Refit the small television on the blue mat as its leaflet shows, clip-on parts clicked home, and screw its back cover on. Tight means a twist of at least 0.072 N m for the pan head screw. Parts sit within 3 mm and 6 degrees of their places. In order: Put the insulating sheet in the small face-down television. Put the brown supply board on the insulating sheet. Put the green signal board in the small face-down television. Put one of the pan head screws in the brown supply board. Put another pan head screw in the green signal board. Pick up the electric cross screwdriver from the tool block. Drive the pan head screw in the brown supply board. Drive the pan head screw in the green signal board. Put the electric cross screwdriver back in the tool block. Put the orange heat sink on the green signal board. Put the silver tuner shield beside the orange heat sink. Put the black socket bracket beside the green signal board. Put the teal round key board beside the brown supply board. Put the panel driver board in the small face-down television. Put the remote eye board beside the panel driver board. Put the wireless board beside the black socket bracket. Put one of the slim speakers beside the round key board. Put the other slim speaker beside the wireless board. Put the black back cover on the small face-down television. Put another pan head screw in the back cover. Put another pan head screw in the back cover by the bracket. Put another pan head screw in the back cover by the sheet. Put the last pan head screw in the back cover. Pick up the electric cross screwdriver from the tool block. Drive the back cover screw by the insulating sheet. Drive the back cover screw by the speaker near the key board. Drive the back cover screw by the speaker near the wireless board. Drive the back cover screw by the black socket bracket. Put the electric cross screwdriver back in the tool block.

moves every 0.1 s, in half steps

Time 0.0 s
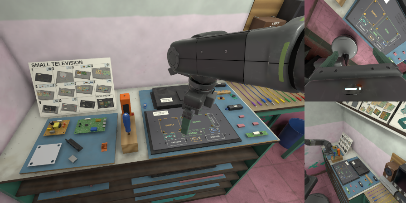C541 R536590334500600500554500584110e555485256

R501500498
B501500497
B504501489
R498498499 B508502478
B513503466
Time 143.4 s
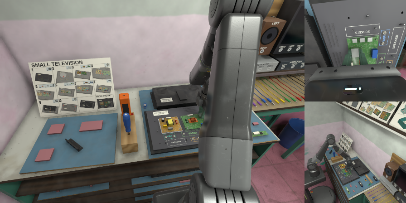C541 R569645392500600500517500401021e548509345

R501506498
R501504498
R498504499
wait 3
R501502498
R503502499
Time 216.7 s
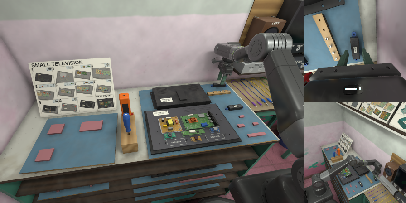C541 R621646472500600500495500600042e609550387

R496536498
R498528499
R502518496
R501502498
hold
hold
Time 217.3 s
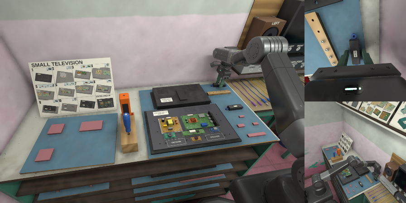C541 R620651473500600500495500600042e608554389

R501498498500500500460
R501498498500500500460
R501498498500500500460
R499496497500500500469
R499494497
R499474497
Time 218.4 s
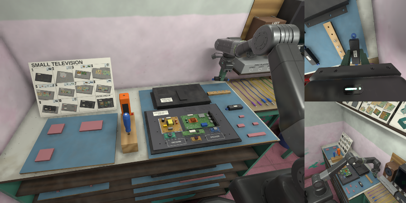C541 R617636467500600500509500600027e607540382

R435490417500558500500
R436496415500560500500
R437498416500560500500
R437498416497560501500
R437498418497560501500
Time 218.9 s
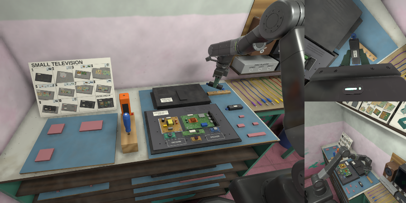C541 R600635445500600500560500580027e598522369

R437498418500560500500
R437498416500560500500
R437498416499560502500
R438498418499560502500
R438498418500560500500
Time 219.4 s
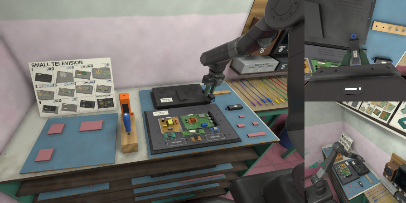C541 R583635422500600500594500535027e590511356

R437498418500560500500
R437498416499560502500
R439498417499560502500
R438498418500560500500
R438498418500560500500
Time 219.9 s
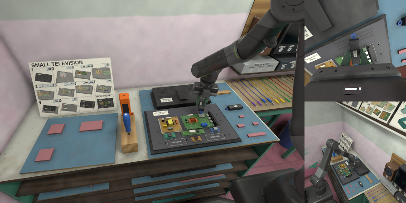C541 R567635400500600501598500479027e581505342

R439498417499560502500
R439498417499560502500
R438498418499560502500
R437498418499560502500
R439498417499560502500
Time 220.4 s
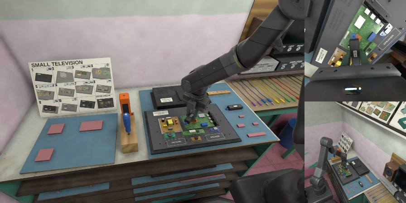C541 R550635377500600501572500430027e574500329

R439498417497560501500
R438498418497560501500
R440498419500560500500
R446500426500554500500
R464512451499536502500
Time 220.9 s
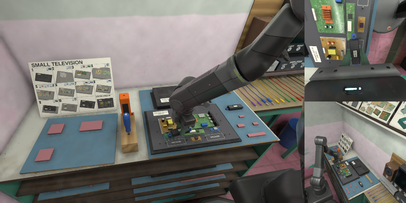C541 R534635355501600500525500403027e567499316

R484522476499518502500
R497520492499508502500
R501512498
R503506499
hold
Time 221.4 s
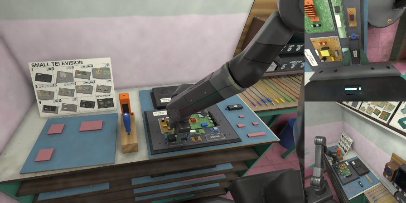C541 R531639352500600500517500401027e563501316

hold
hold
hold
R502498501
R504500502
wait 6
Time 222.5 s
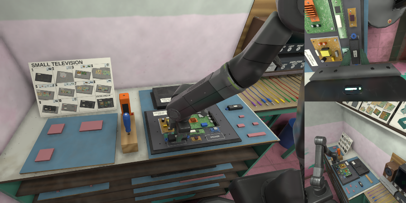C541 R532639352500600500517500401027e563501316

R502510501
R502520501
R503520499
R503514499
R501512498
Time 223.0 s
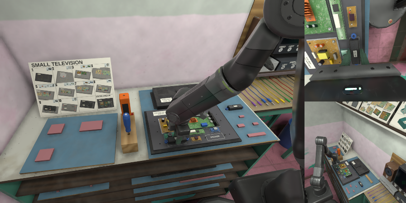C541 R532644353500600500517500401027e560503318

R500510500
R503510499
R503510499
R503506499
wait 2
R502502501500500500510
R502502501500500500508
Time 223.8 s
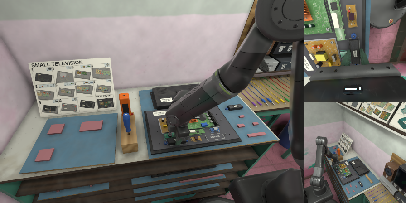C541 R532646352500600500517500401027e558505319

hold
hold
hold
R501498498
R503486499
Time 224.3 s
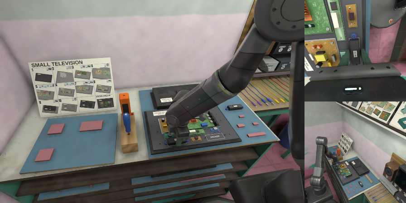C541 R532646352500600500517500401035e558505319

R503464499
R521454511
R550458531
R576472546
R588488554
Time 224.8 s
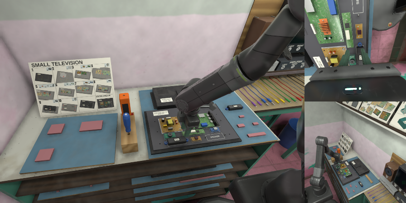C541 R543637360499600500517500401035e569499320

R592496555
R591500557
R591500557
R591500557
R593500558
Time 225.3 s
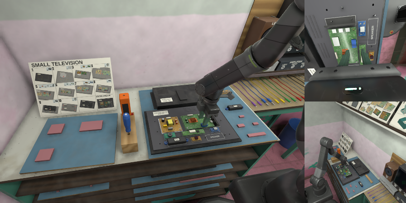C541 R567637376499600500517500401035e580498330

R594500556
R592500555
R591500557
R591500557
R591498557
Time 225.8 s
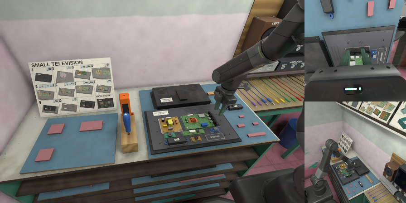C541 R591637392499600500517500401035e592500341

R591500557
R591500557
R591500557
R591498557
R586502553
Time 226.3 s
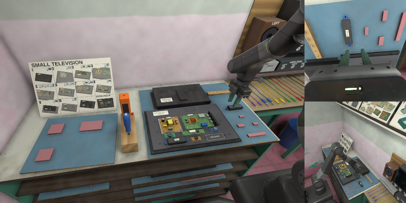C541 R616637409499600500517500401035e605505351

R582506549
R560514538
R530526517
R506528502
R499518497
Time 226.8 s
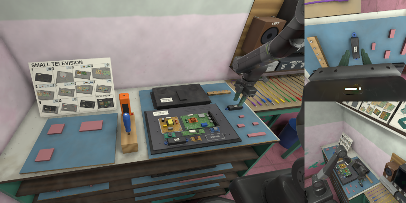C541 R626642415500600500517500401035e612511359

R499508497
hold
hold
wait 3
R497498497
hold
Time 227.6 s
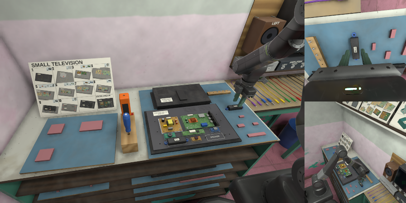C541 R626643415500600500517500401035e611511360

hold
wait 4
R498516499500500500507
R498534499
R498538499
R499528497
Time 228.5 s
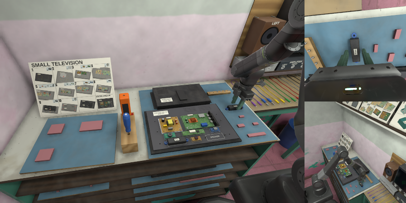C541 R625649415500600500517500401042e611515363

R499514497
R499504497
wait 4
R501498498500500500460
R501498498500500500460
R501498498500500500460
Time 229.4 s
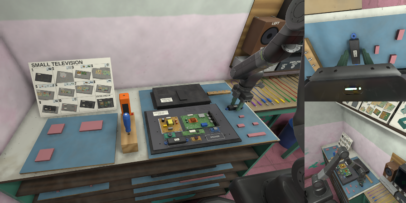C541 R625651415500600500517500401042e611516364

hold
R498500499500500500472
hold
R499486497
R499464497
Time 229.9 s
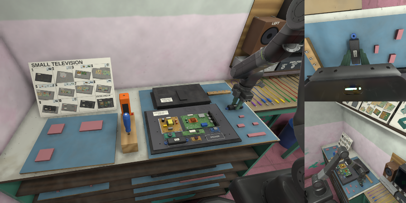C541 R625649415500600499517500401027e611515364

R496442494
R492426488
R475434470
R451460445
R434484425
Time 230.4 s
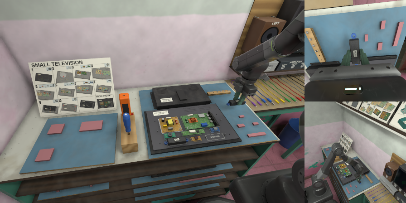C541 R618635406500600500517500401027e608505351

R428494418
R428498418500500500500
R430498419
R430498419
R430498417
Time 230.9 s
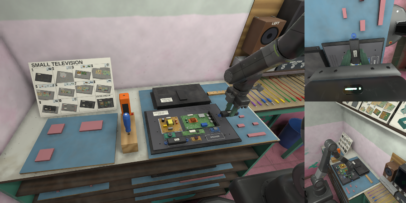C541 R599635384500600500517500401027e599497337

R430498417
R430498419
R431500422
R434500425
R451506441
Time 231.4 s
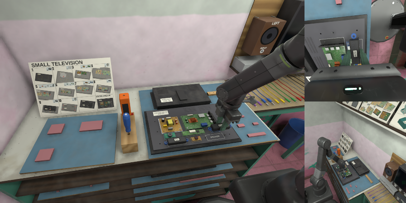C541 R581635363501600500517500401027e590493324

R472518467
R489522489
R497518497
R500510500
hold
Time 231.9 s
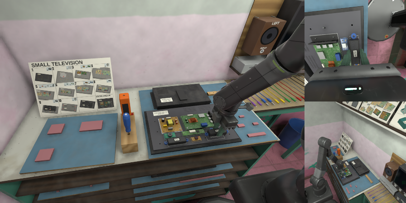C541 R579639360500600500517500401027e585495325

hold
hold
hold
R503498499
hold
R503500499
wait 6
R503510499
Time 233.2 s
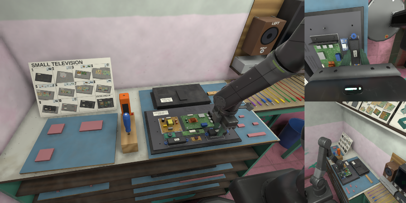C541 R579639361500600500517500401027e585495326

R503522499
R500522500
R500514500
R501510498
R503510499
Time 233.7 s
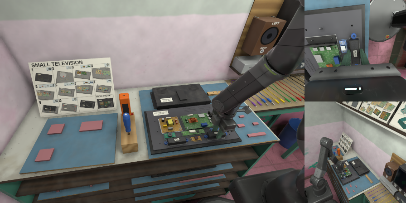C541 R579644361500600500517500401027e582498330

R501512498
R501512498
hold
hold
R500504500500500500510
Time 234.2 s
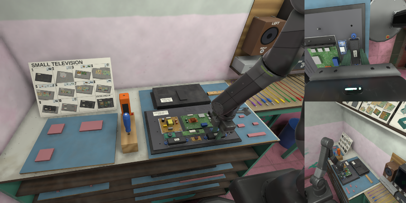C541 R579646360500600500517500401027e580499332

R500504500500500500508
hold
hold
R503494499
R503474499
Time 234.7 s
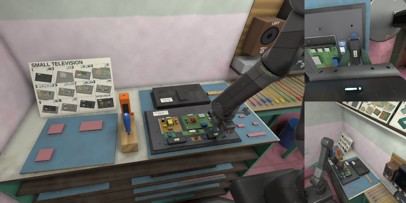C541 R579645361500600500517500401035e580499332

R498454506500496500500
R487448536502478501500
R476456568500462500500
R467474590500450500500
R461492601500444500500
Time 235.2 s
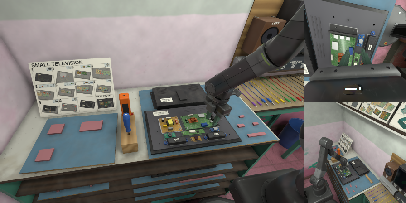C541 R573635376500600500546500411035e585496329

R462500603500440500500
R462500603500440500500
R462498603500442500500
R463498601502442501500
R463498601502440501500
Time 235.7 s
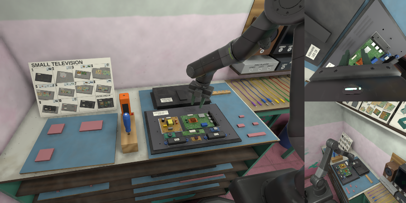C541 R562635404500600500586500449035e579506344

R463498601502440501500
R463500601500442500500
R463500601500442500500
R464498598502444501500
R467498590502448501500
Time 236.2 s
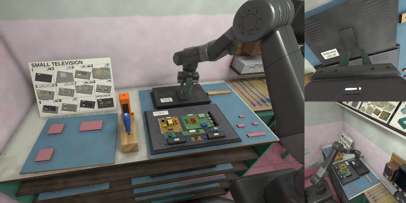C541 R551635431500600499600500501035e573521358

R477502566502460501500
R486506540502476501500
R493506517502488501500
R498506506
R501506498
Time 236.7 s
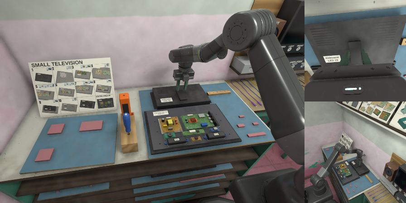C541 R547637440500600500598500517035e571529364

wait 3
R503498499
hold
R503496499
hold
hold
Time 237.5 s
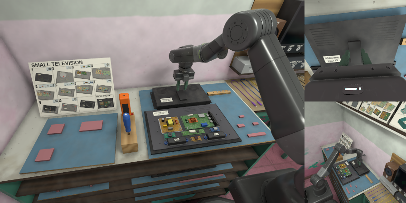C541 R548637439500600500599500517035e571529364

hold
R503498499500500500525
hold
hold
R501500498
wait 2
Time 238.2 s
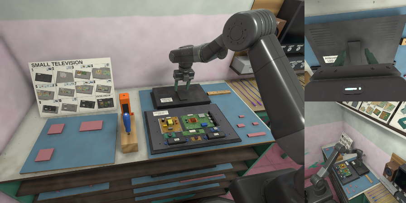C541 R548637440500600500599500517060e571529364

hold
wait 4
R501516498
R499532497
R500536496
R502526496
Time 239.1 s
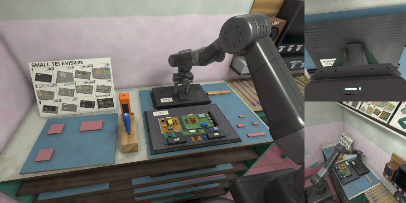C541 R547644439500600500599500517060e570532366

R501514498
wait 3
R503498499500500500460
R503498499500500500460
R503498499500500500460
hold
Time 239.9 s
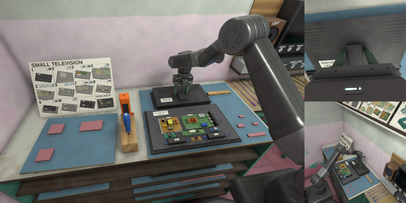C541 R547645439500600500599500517056e570533367

hold
R502498496500500500460
R502498496500500500490
R501498498500500500490
R501486498500500500490
R501464498
R502440490
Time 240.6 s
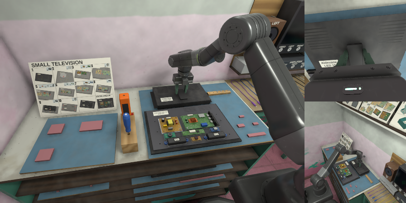C541 R547642439500600500599500517046e570531366

R504424476
R504434448
R506464416
R509488395
R509496389
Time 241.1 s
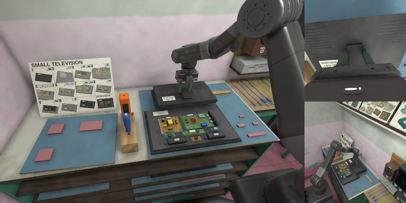C541 R549630423500600500599500517046e573515352

R509496389
R507496388
R506496390
R508498391
R507498393
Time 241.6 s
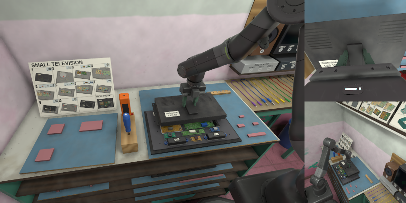C541 R551630393500600500599500517046e576503335

R508496397
R507498414
R507502442
R504504469
R501506487
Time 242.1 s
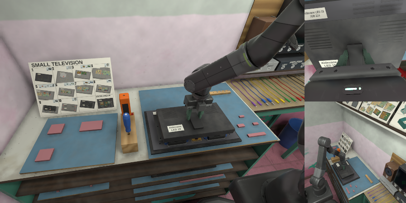C541 R553631374500600500599500517046e577497325

R502506496
hold
hold
hold
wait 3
R501510498
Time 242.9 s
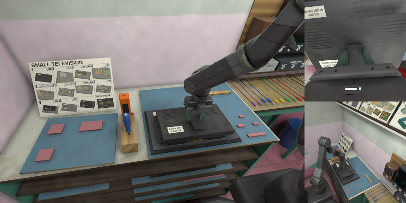C541 R553632374500600500599500517046e577498326

R500524500
R502524501
R503516499
R503510497
R502510496
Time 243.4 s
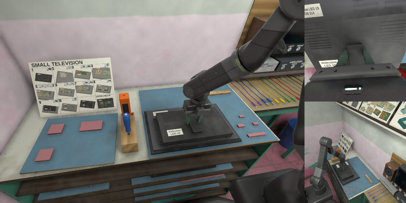C541 R553638374500600500599500517046e574501329

R501510498
R503510499
R503504499
hold
hold
R503500499500500500510
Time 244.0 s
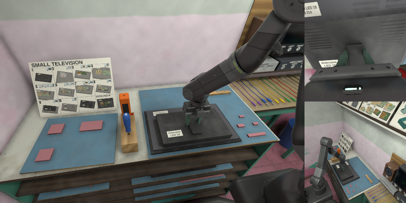C541 R552640374500600500599500517046e572502330

R503500499500500500505
hold
hold
R501500498
hold
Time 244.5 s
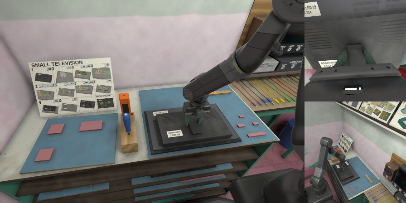C541 R552640374500600500599500517051e572502330

R502488501
R504466502
R518460518500488500500
R542472550500470500500
R560488575500456500500
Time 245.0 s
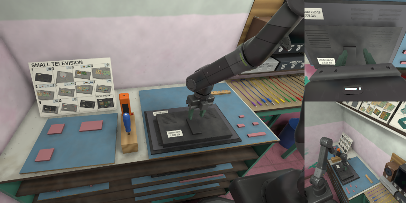C541 R558633381500600500595500531051e577499330

R566498581500452500500
R567500579500452500500
R569500580502452501500
R569498580502450501500
R569498580501450498500
